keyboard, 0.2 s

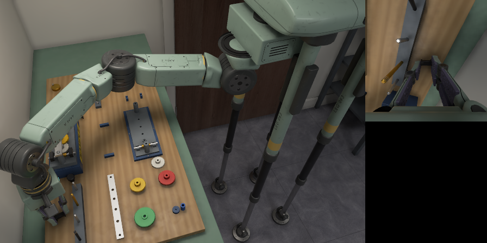R -323 751 355, 1 100 0, -81 1 -59, 24. Base. Camera 791, 0 74 67, 100 -1 0

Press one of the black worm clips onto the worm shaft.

> x13
